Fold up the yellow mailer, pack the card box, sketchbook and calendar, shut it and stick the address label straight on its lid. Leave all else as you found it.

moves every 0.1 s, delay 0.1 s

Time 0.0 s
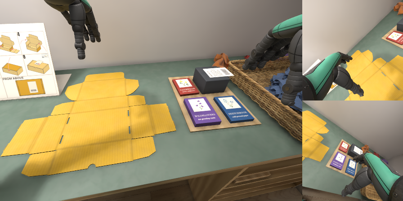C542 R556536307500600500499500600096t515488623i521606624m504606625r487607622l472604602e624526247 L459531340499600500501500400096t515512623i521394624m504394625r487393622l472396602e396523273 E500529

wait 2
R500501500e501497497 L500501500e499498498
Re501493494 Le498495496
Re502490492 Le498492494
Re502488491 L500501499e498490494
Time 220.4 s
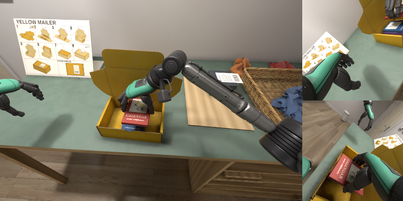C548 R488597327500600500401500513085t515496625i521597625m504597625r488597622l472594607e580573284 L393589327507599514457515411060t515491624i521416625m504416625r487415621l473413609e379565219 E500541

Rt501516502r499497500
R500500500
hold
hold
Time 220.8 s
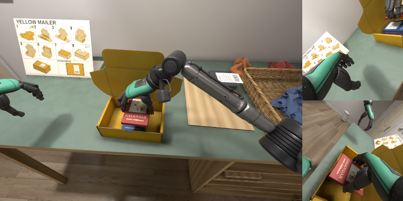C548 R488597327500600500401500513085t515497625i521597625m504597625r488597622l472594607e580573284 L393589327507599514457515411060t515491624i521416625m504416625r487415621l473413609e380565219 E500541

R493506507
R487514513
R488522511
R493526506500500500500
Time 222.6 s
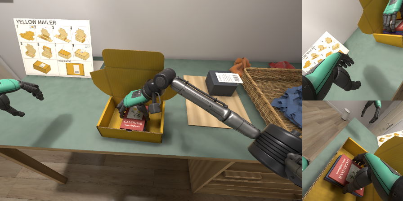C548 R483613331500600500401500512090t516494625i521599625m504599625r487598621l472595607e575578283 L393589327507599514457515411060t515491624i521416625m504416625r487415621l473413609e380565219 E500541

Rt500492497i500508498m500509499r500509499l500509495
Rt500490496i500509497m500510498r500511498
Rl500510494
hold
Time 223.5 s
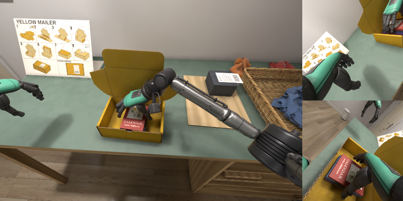C548 R483613331500600500401500512096t516483621i521610622m503610623r487611620l473604603e575578283 L393589327507599514457515411060t515491624i521416625m504416625r487415621l473413609e380565219 E500541

hold
Rl499504498
hold
hold
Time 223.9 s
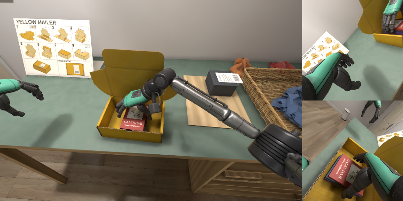C548 R483613331500600500401500512096t516484621i521610622m503610623r487611620l472607600e575578283 L393589327507599514457515411060t515491624i521416625m504416625r487415621l473413609e380565219 E500541

Rl499502499
hold
hold
hold
R501482500l500499500
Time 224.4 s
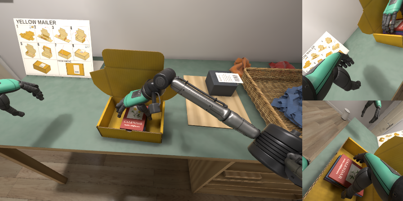C548 R483613331500600500401500512096t516484621i521610622m503610623r487611620l471609599e575578283 L393589327507599514457515411060t515491624i521416625m504416625r487415621l473413609e380565219 E500541

R502464499
R506458491
R511462482
R520468474e524491496
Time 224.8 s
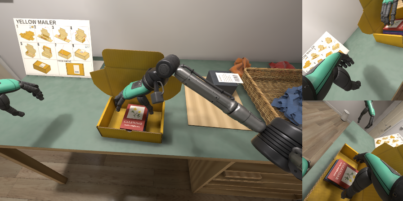C548 R485599329500600500401500512096t516484621i521610622m504610623r487611620l472608599e577574285 L393589327507599514457515411060t515491624i521416625m504416625r487415621l473413609e380565219 E500541

R530474471
R539482473
R545488478
R549491483499499499500
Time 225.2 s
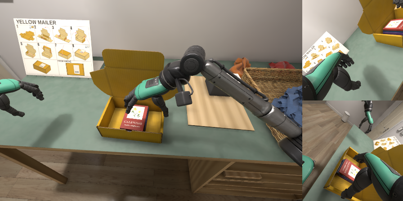C548 R496590319499600501401499513096t516484621i521610622m504610623r487611620l471608599e589571280 L393589327507599514457515411060t515491624i521416625m504416625r487415621l473413609e380565219 E500541

R550492485
R550493485
R550493484
R550493485
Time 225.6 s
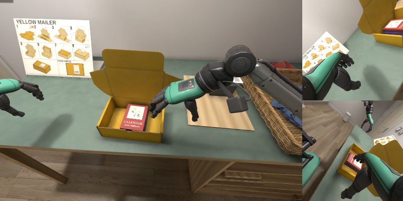C548 R520585311499600501401499512096t516484621i521610622m504610623r487611620l471608599e607567268 L393589327507599514457515411060t515491624i521416625m504416625r487415621l473413609e380565219 E500541

R546493486
R529496491499500499500
hold
R501500500
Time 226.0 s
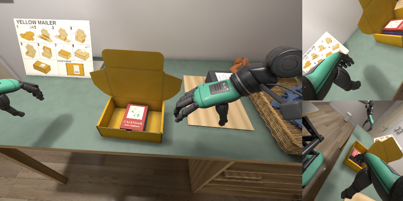C547 R535583307499600501401499512096t516484621i521610622m504610623r487611620l471608599e619558253 L393589327507599514457515411060t515491624i521416625m504416625r487415621l473413609e379566219 E500541

hold
hold
B498505497
B495515491
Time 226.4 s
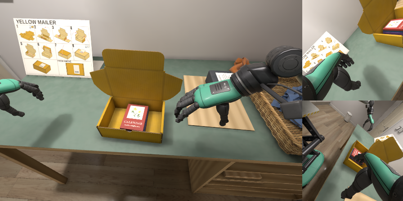C548 R536583307500600500401500512096t516484621i521610622m504610623r487611620l471608599e620558253 L393589327507599514457515411060t515491624i521416625m504416625r487415621l473413609e380565219 E500541

B492525485
B490533481
B489538478
B488541477
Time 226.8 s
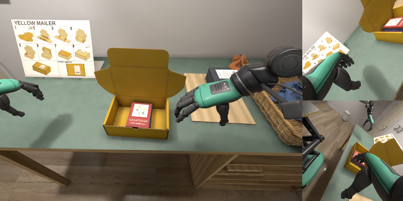C547 R536583307500600500401500512096t516484621i521610622m504610623r487611620l471608599e622558255 L393589327507599514457515411060t515491624i521416625m504416625r487415621l473413609e382565218 E500541

B488540477
R501500501 B489536479
B491529483
B493521488
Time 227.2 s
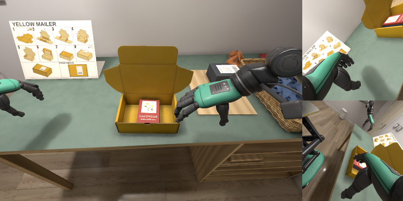C547 R536583307500600500401500512096t516484621i521610622m504610623r487611620l471608599e620558253 L393589327507599514457515411060t515491624i521416625m504416625r487415621l473413609e380565219 E500541

B496511493
hold
hold
hold
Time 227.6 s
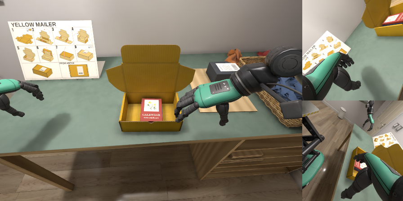C547 R536583307500600500401500512096t516484621i521610622m504610623r487611620l471608599e620558253 L393589327507599514457515411060t515491624i521416625m504416625r487415621l473413609e380565219 E500541

hold
hold
hold
hold
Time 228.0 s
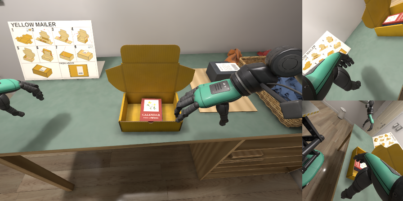C547 R536583307500600500401500512096t516484621i521610622m504610623r487611620l471608599e620558253 L393589327507599514457515411060t515491624i521416625m504416625r487415621l473413609e380565219 E500541

hold
R500496500e498501500 L500496500e505507503
R500490500e496500499 L499489499e511513506
R500486500e494497498 L499486499e513511508
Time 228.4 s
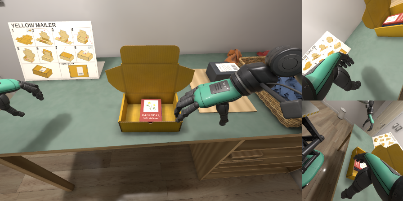C547 R536583307500600500401500512096t516484621i521610622m504610623r487611620l471608599e619559254 L393589327507599514457515411060t515491624i521416625m504416625r487415621l473413609e380568219 E500541

R500490499e494499499 L500490500e512507507
Re496503499 Le509507506
hold
hold
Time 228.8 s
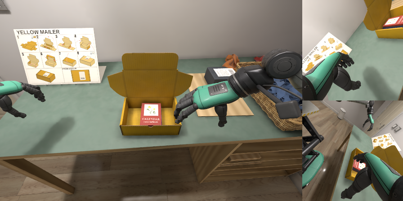C546 R536584309500600500401500512096t516484621i521610622m504610623r487611620l471608599e617563255 L393590329507599514457515411060t515491624i521416625m504416625r487415621l473413609e385576225 E500541

R500499501
hold
Lt511491500i500493500m500507500r500508500l498504501
Lt510487501i500491500m499504502r498505502l498509502
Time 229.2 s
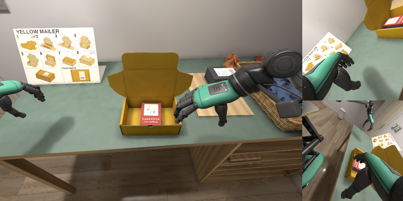C546 R536584309500600500401500512096t516484621i521610622m504610623r487611620l471608599e617564255 L393590328507599514457515411060t516491624i521416625m504416625r487415621l473414609e385576224 E500541

L500500500t509482499i501490499m499509498r498510499l499509502
Lt504478496i502490499m500509498r498510499l499509501
Lt503477493i502490498m501509497r500510498l499509501
Lt502478492i501490498m501509497r501509498l500509500
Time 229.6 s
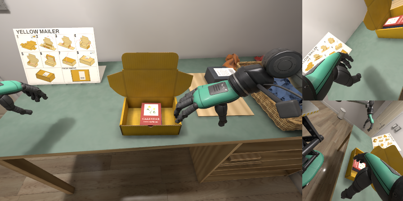C546 R536584309500600500401500512096t516484621i521610622m504610623r487611620l471608599e617564255 L393590328507599514457515411042t526472624i522405625m503425624r485426621l471423611e385576224 E500541

Lt502479490i501490498m501509497r501509497l500509500
Lt501480488i501490497m500509497r501509497l501509499
Lt501482486i501491496m500508496r501509497l502508499
Lt501484486i501491496m500508496r501508496l503508499
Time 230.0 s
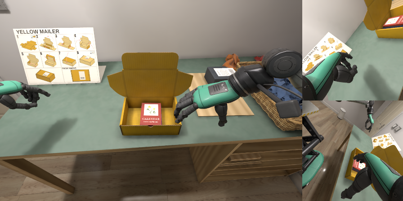C546 R536584309500600500401500512096t516484621i521610622m504610623r487611620l471608599e617564255 L393590328507599514457515411016t529445612i523392622m505437621r486438618l471435611e385576224 E500541

Lt501487489i501491496m500508496r501508496l503508498
Lt501490492i501491495m500508495r501508496l503508498
Lt500492495i501491495m500508495r501508495l503508498
Rt509509503i502507497m500492502r500492502l499498502 Lt500493496i501491495m501507495r501507495l503507497
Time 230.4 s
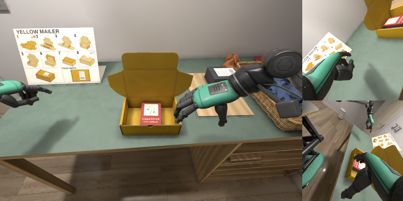C546 R536584309500600500401500512096t516484621i521610622m504610623r487611620l471608599e617564255 L393590328507599514457515411000t530426597i525379616m504448614r488449613l475446609e385576224 E500541

Rt510514504i502506497m500492501r499492502l497495503 Lt500493495i501492494m501507494r501507495l503507497
Rt507513504i503503498m499492501r498492502l498494504 Lt500494494i500495496m500507494r501507495l503507497
Rt502515503i502503498m498492501r497492502l498493504 Lt501497493i500497497m500506494r501506494l505506497
Rt501519501i501505497m500492500r497492501l498493503 Lt503500498i500496497m501506494r501506494l506506496
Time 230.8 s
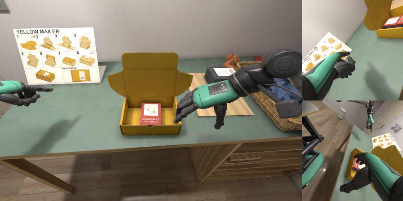C546 R536584309500600500401500512096t524496625i523615620m503602624r486603621l469604602e617564255 L393590328507599514457515411000t531419592i525372612m505456608r489457607l475453606e385576224 E500541

Rt501519501i501507496m501492500r497492501l498493503 Lt504501500i500496497m500506493r500506494l507506496
Rt502519499i501507496m502492500r499492501l498493503 Lt504501500m500505493r501506494l507506496
Rt502519498i501507496m501492500r500492501l498493502 Lt503501500i500497497m500505493r501505494l507506496
Rt502518497i500506496m501492500r501492500l499493502 Lt502500499i500497497m500505493r501505493l505506496
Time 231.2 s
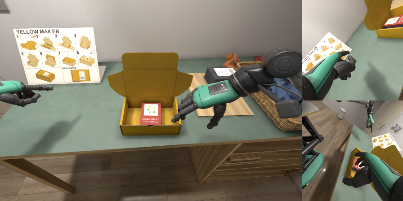C546 R536584309500600500401500512075t525517626i525622616m504593625r483593623l467595606e617564255 L393590328507599514457515411000t535418589i525368609m505463600r490465599l476459604e385576224 E500541

Rt502518495i500505496m500492499r501492500l499493502 Lt500499498m500504493r501505493l504506495
Rt501517494i500504497m500493499r501492500l499493502 Lt497499498m500504493r501504493l505503496
Rt501517493i501505496m500493499r501492500l499493501 Lt495499498m500504493r501504493l505501497
Rt501516492i501505496m500493499r501492499l499493501 Lt495499499m500503493r500504493l504501497
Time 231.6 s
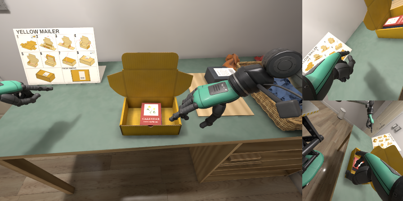C546 R536584309500600500401500512048t528542620i525630611m504582624r484582623l465585609e617564255 L393590328507599514457515411000t534418587i525369609m505469590r491471590l481467598e385576224 E500541

R502501501500501499500t501515491i500504496m500493498r501492499l500493501 L501500501500502501500m500502494r500503493l504500498
R507503507499505495500t501515490i500504496m500493498r501493499l501493501 L506501505498508502500t498500499m500501495r500503493l504500498
R511505512498508492500t501514489i500505496m500493498r501493499l502494500 L511502509497514504500m500500496r500502494l504500498
R513506515497508491500t501513489i501506495m500493498r501493498l503494500 L512503511496516505500m500499497r500501495l504500498
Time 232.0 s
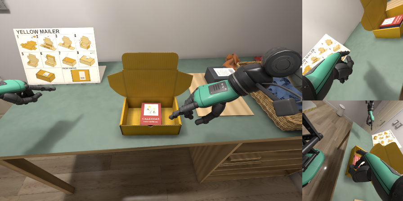C546 R538585311505600499402505517028t529561609i526635606m504573622r485572622l465576610e617563256 L395590330506599511449513415000t530417586i525368609m505472582r492475581l482469595e384575226 E500541

R514506515497508491500t501511489i501504496m500493498r501493498l503494500 L512503511496516504500m500499497r500500496
R514506514497509491500t500511488m500493497r501493498l502494500 L511502510497516504500m500499497r500500496l504499498
R513506513498509491500t499510491i500502497m500493497r501493498l502494500 L511502509497517504500m500499497r500500496l504499498
R511506514498509491500t500506495i500502497m500494497r501493497l502494499 L511503509497517504500m500499497r500499497
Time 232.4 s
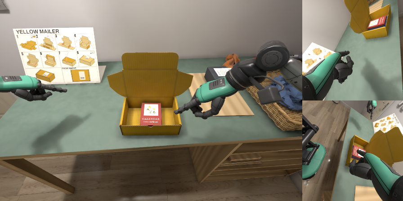C546 R544588317517598492406519529010t531576595i526638603m504564619r487563620l469568610e615563259 L400591334501600505429504430000t530417586i525368609m505471578r492475576l483470593e381568236 E500541

R509506514497508491500t501502498m501494497r501493497l503494499 L512503510497516504500m500499497r500499497l504500498
R506505514497508490500t503499500m501494496r501493497l503494499 L512503511497516504500m500499498r500499497l504500498
R501504513497507490500t503499501i500503497m500494496r501494497l502494499 L512503512497516505500m500498498r500499497
R492503512496506490500i500503497m500494496r501494497l502494499 L513503514497516505500m500498498r500499497l504499498
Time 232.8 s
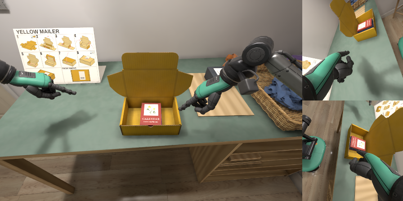C546 R548590322530594485414534539002t532579592i526638604m505556614r488554616l472561609e612563265 L405593339495600501414496450000t530417586i525368609m505469575r492473572l484470592e382566247 E500541

R483502511496505489500t502500499m500494496r501494496l502494498 L514503517497516504500m500498498r500499497
R473499508495503489500t502501499i500502497m500495496r500494496l502494498e470498534 L515505522497516503500m500499497r500499497l504499498
R465498506495502490500i500502497m500495495r500494496l504495498e469489535 L517506528497515502500m500499497r499499497l504500498
R462498506495501490500t502500500m500495496r501494496l505495498e469482534 L518507536499511500500m500498498r499499498l504500498
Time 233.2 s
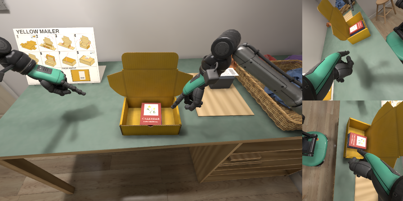C547 R540590326544587476423550541000t535579592i526640601m505549609r489547611l475554607e601563278 L411594347489599498404489472000t530417586i525368609m505467572r492472569l484470590e389566262 E500541

R463500506495501491500t503499501i501502498m500495496r501495496l506495498e469478531 L521506540500506499500m500498498r499498498l503500498
R466507505496501492500t504498501m500495495r501495496l506496498e470480525 L528506536501503499500m500498498r500498498l503499498
R471515505497501494500m500495495r500495496l506496497e473486518 L536503527501501499500m500498498r500498498
R482525505498500497500t502501499i500502497m500496495r501495495l506496497e482498509 L544501515501500499500m500498498r500498498l503500498
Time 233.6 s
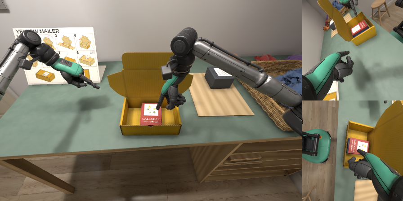C547 R525592328555578470432563538000t539578593i527641600m505543603r490540607l474549606e587555291 L422597363491600498402490482000t530417586i525368609m505465569r491469565l485470589e403562280 E500541

R491529503t500502498i500502497m500496495r501495495l507496497e492507502 L542500505m500498498r500498498l503500497
R497523501t500502498m500496495r501495495l507496497 L525499500m500498498r500498498
R500515500t501501498i500502497m500496495r500496495l506496497 L508499499m500498498r500498498
R500513499t497501499m500497495r500496495l505496497 Lm500498498r499498498l503500497
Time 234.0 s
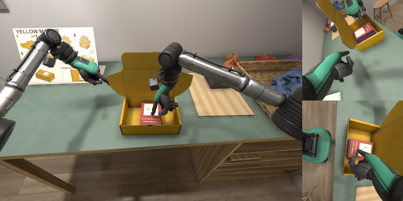C547 R521602330556576469433564537000t539580591i527641600m505538597r491534601l476544603e581556293 L436597365491600498402491482000t530417586i525368609m505462566r491467562l486471587e409563284 E500541

R500512500t494501499m500497494r500496495l504496497 Lm500498498r499498498
R500512500i500502498m500497495r501496495l504496497 Lr499498498
R500511500t495501499m500497494r501496495l504496497 L500500500r500498498l502500497
R501510499t496501499m501497495r501497495l504496496 Lr500498499
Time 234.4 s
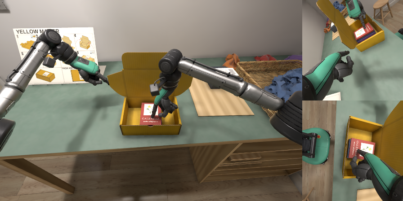C546 R521606330556577469433563538000t535581590i527640601m505534591r491530595l477540600e582558292 L436597365491600498402491482000t530417586i525368609m505460564r490464560l487471585e409564284 E500541

Rt497501499m501498495r501497495l504496496 Li501497497
Rt498501499i500502498m500498495r500497494l505497496 Ll502500498
Rt499500499m500498495r500497494l506497496 Ll502500497
Rm500498495r500497494l506497496
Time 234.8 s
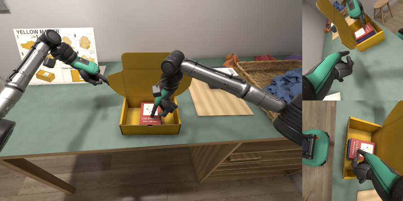C546 R521607330553580471430560539000t531582589i526640601m505531584r492526588l481534596e583559292 L435597365491600498402491481000t530417586i526368609m505460564r490462558l487471583e409564284 E500541

Rt500500499m500499495r500498495l506498496
Rt500500498r500499496 L499501502l502500497
Rm500500497r500500497 L498501503
Rm500501497r500500497l505500498
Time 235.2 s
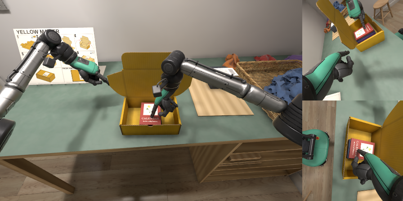C546 R521607330553580471430560539000t530582587i526640601m505529578r492524582l482530592e583559292 L435597366491600498402491481000t530417586i526368609m505460564r490462558l487471581e409564285 E500541

Rt500501499
Rt500501498i501502497m500501498r500500497 Ll502500497
Rm500501498l505501498
Rt500500499m500501498r500500498 L498501493500499500500
Ri501502497m500501498r500501498 L497501482500498500500
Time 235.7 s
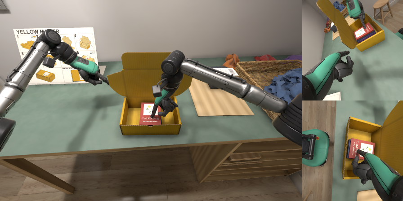C546 R521607330553580471430560539000t530583585i526640602m505531574r492524578l483530591e583559292 L435597365491600498402491481000t530417586i526368609m505460564r490462558l487471580e409563285 E500541

Ri500503497m500501498r500501498l505501498 L498501475500497500500
Ri499503497m500501498r500501498 L502501473500496500500
Rm500501498r499500497l505501498 L507501475500495499500
Rm500501498r499500497l505501498 L511501477499495499500
